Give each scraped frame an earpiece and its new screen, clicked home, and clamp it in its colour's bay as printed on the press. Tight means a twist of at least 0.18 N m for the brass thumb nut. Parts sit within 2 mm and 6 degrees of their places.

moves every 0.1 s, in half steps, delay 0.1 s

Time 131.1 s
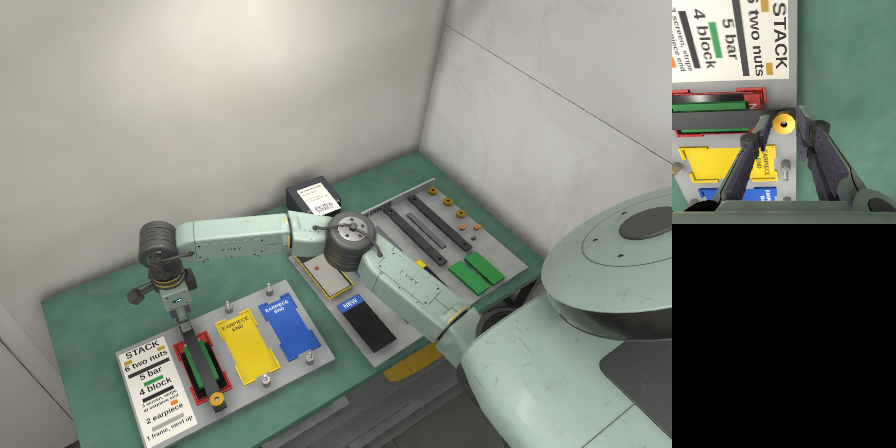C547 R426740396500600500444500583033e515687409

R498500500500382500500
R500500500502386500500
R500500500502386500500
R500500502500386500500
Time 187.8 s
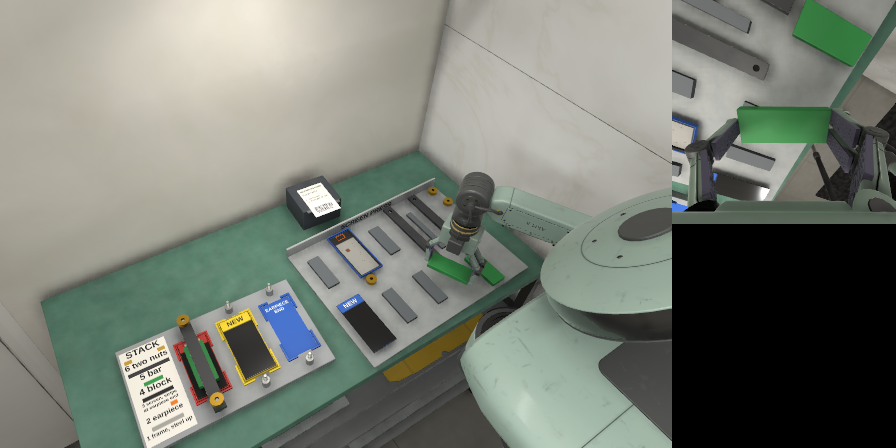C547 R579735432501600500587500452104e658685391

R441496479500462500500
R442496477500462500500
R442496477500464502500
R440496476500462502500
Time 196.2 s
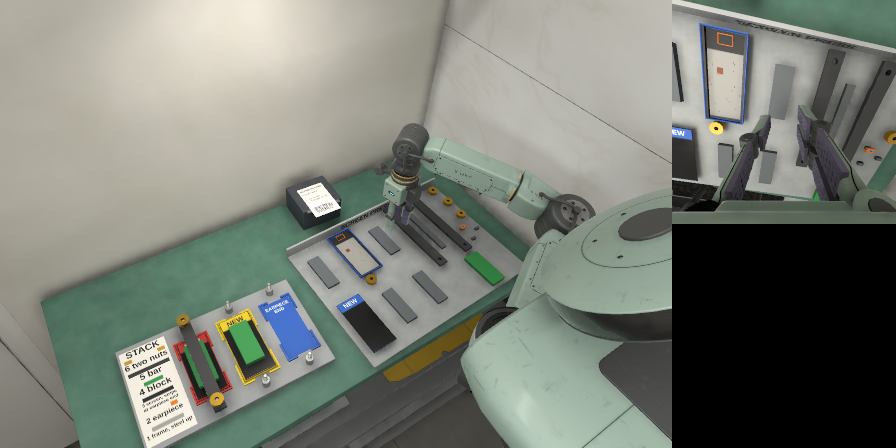C547 R551731469500600500572500569034e627684423

R556518550500524498500
R529524527502514498500
R510518510
hold
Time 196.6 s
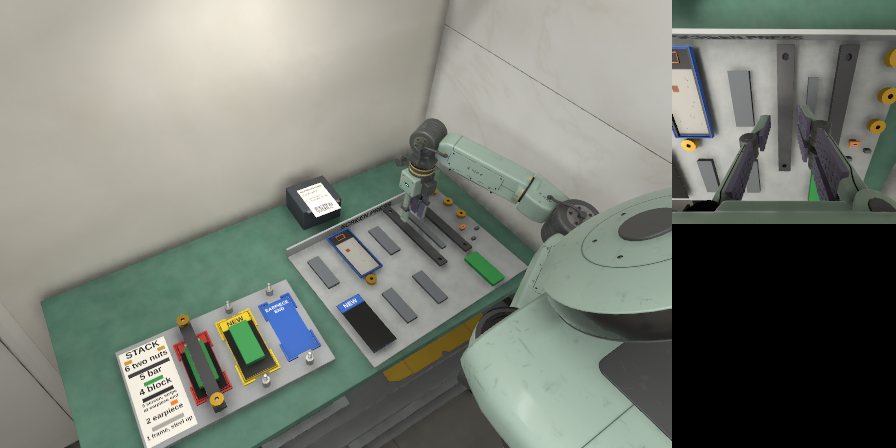C547 R561735478500600500582500557034e631686422

hold
hold
hold
hold
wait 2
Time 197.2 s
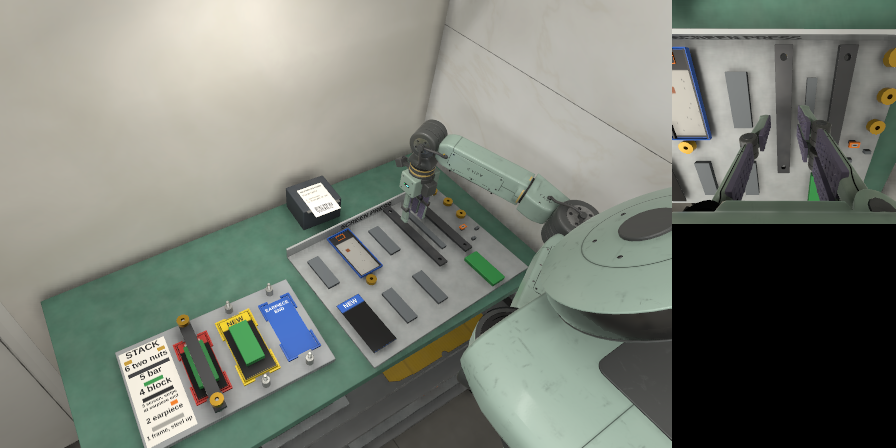C547 R561735478500600500582500557034e631686421

hold
R509508488
R515518477
R518528475
R513536480
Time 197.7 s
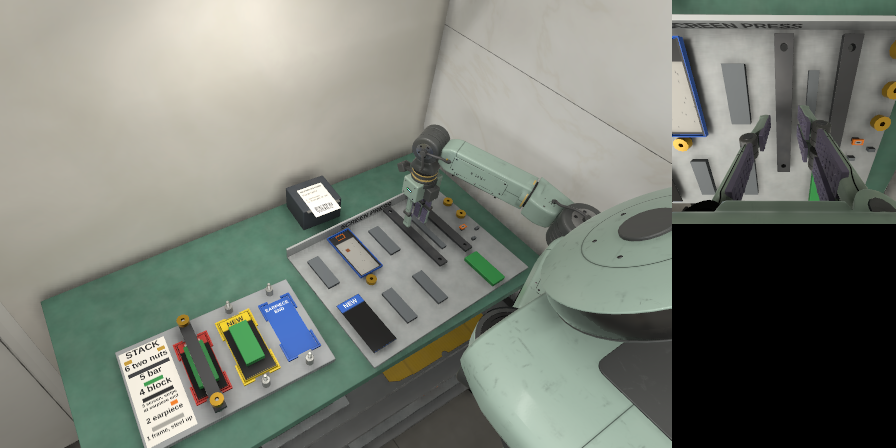C547 R563737475500600500582500557034e633687420

R507540489
R501540496
R500532500
R500524500
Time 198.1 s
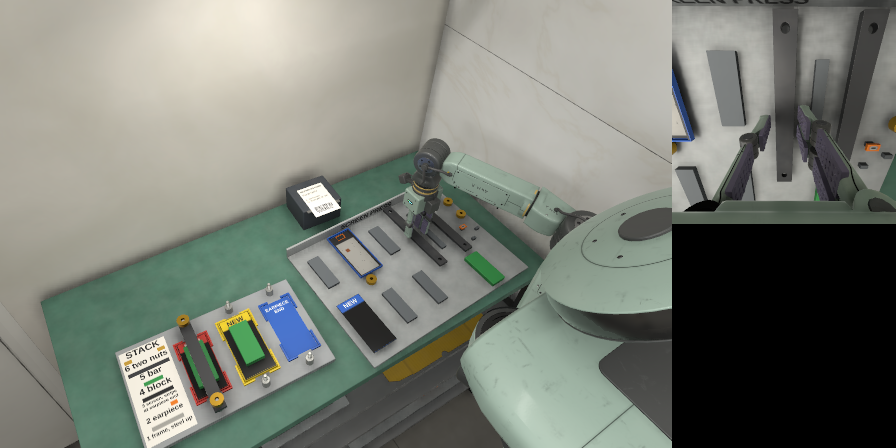C547 R564745473500600500582500557034e636690418

R502512500
R500504500
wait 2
R500500500500500500490
hold
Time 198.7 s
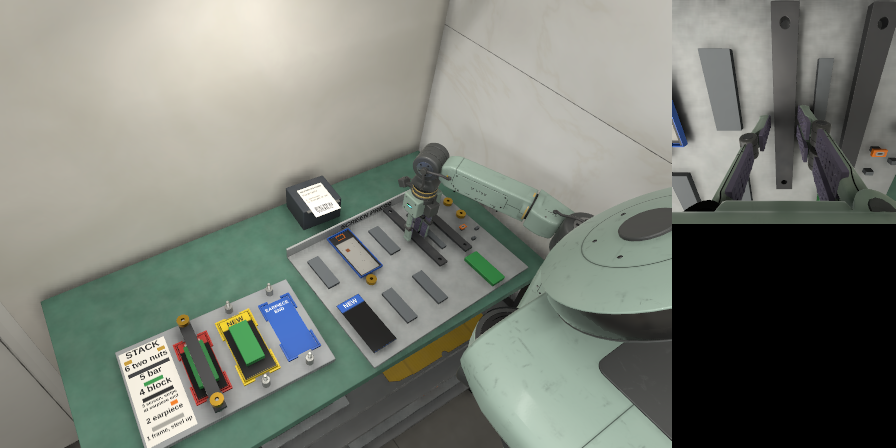C547 R564748473500600500582500557034e637692418

hold
hold
hold
hold
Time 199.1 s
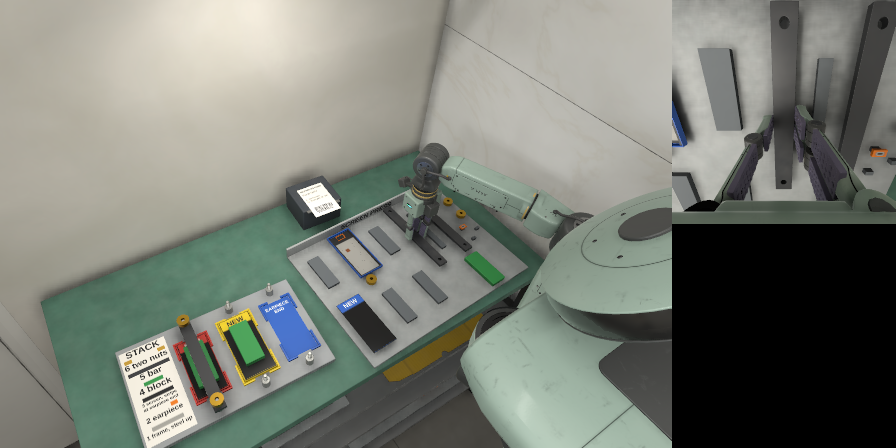C547 R564748473500600500582500557026e637692418

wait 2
R500476500
R498450498
R486430489
R469426475
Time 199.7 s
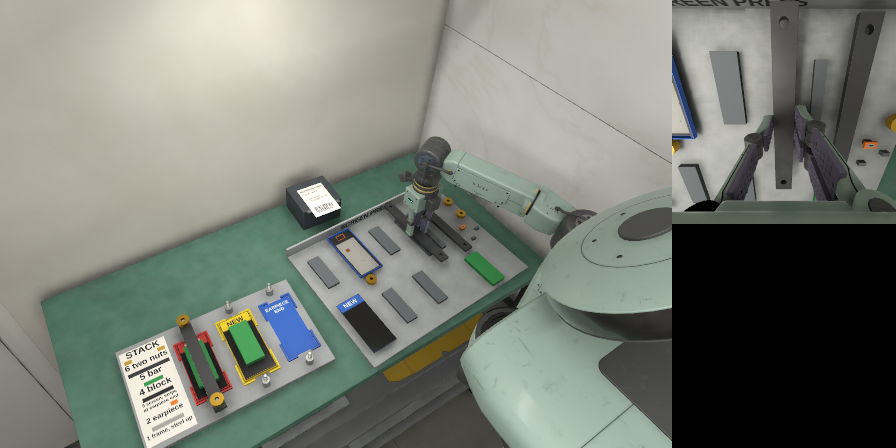C547 R564741472500600500582500557026e636690418

R445448455
R426472438500502500500
R415488430
R417490432e457490525
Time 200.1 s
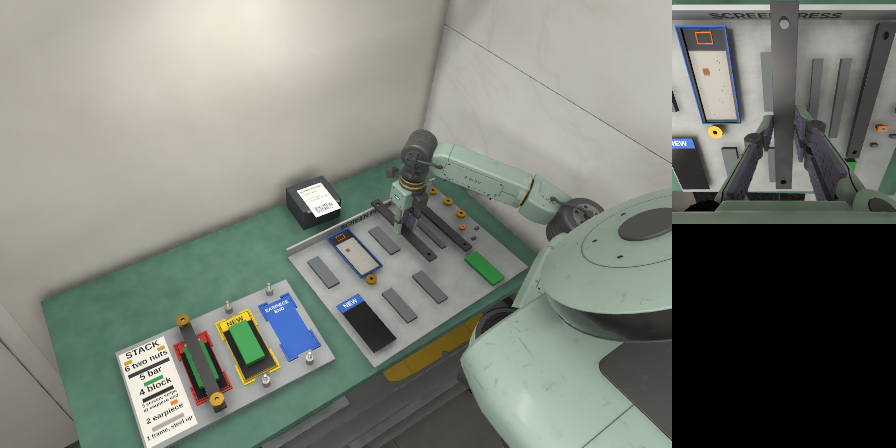C547 R552732462500600501582499557026e632683420

R415492430498502502500e453492526
R415492430e449486525
R415492430e443484526
R415492430500502500500e437484527
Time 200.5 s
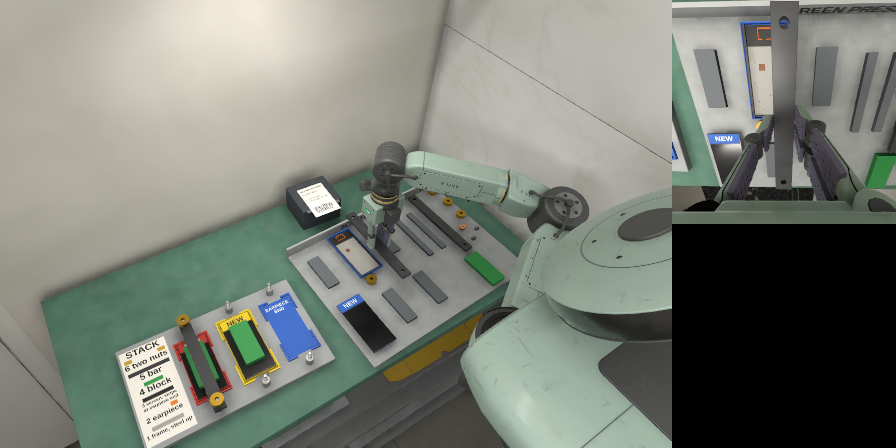C547 R534730447500600500583500556026e623680425

R417496430
R414496427
R415498430500502502500
R415500430
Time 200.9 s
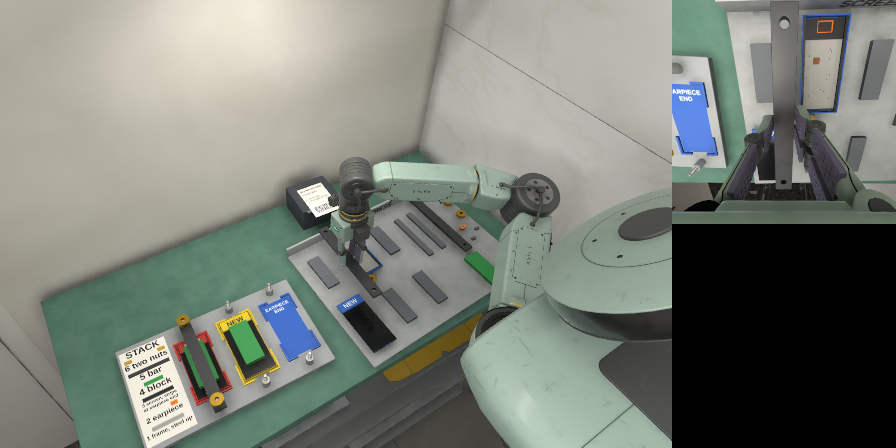C547 R516729433500600500584499555026e608676431

R416502428498502500500
R415502430498502500500
R415502430500502502500
R415504430
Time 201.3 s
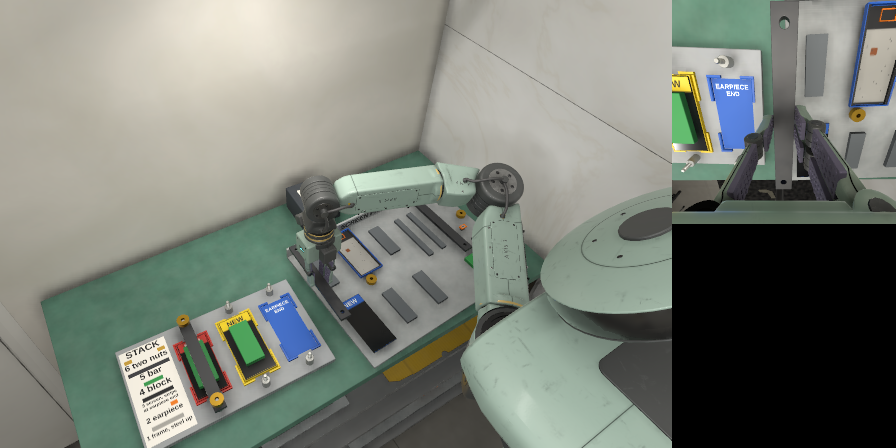C547 R498730418501600500585500553026e589673433

R415506430500502502500e400498496
R417506432e402500490
R417508430500502500500e399500483
R416508428e399500477
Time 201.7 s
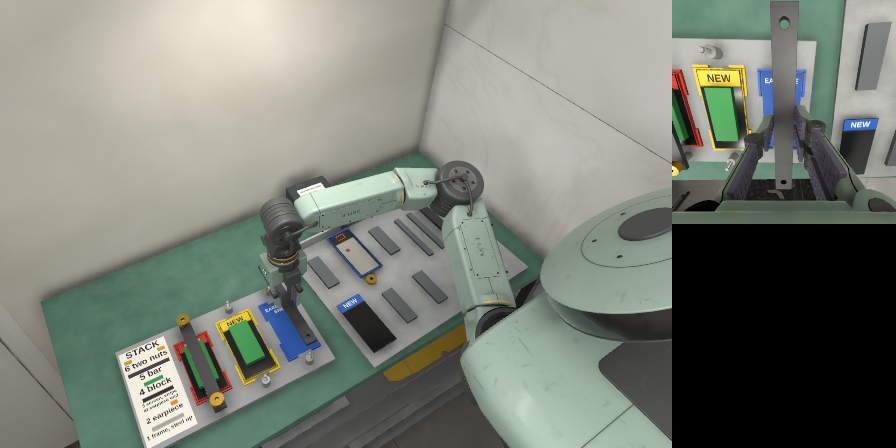C547 R480731403500600500585500552026e569672433

R417506430500502502500e404502472
R424508438
R445516455
R469522475
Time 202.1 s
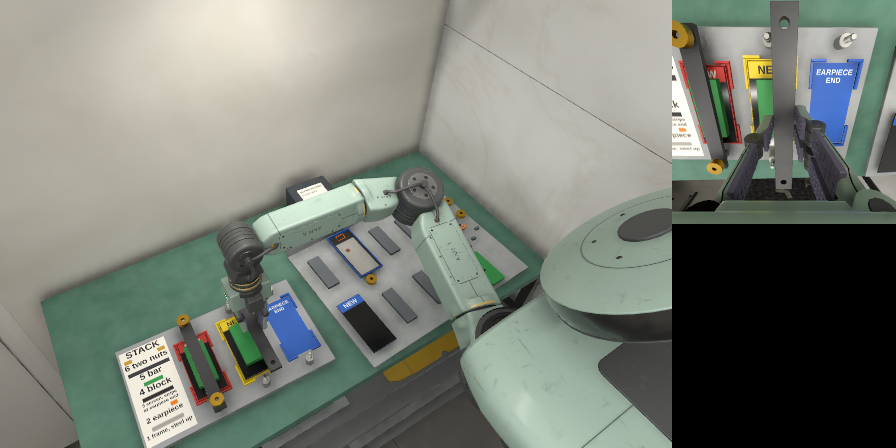C547 R464733389500600500586500551026e548672427

R490516492
R498506498
hold
hold
